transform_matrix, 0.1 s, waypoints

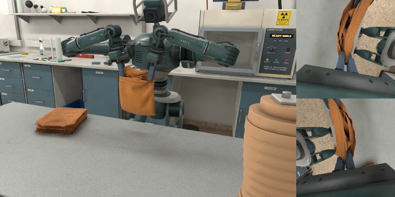R 355 -61 1088, -5 21 -98, 100 -4 -6, 6. L 357 80 1088, -6 -22 -97, -100 -3 7, 8. Base. Camera 1334 394 1302, -91 -30 -29, -32 95 2
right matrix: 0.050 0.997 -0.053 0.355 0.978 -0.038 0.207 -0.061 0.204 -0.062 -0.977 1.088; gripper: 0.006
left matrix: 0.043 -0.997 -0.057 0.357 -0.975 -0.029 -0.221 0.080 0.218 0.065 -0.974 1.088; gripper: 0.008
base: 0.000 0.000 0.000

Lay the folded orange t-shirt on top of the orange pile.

right matrix: 0.053 0.997 -0.062 0.356 0.978 -0.039 0.205 -0.061 0.202 -0.071 -0.977 1.088; gripper: 0.005
left matrix: 0.041 -0.997 -0.061 0.358 -0.976 -0.027 -0.217 0.079 0.215 0.069 -0.974 1.088; gripper: 0.006
base: -0.008 -0.062 0.029
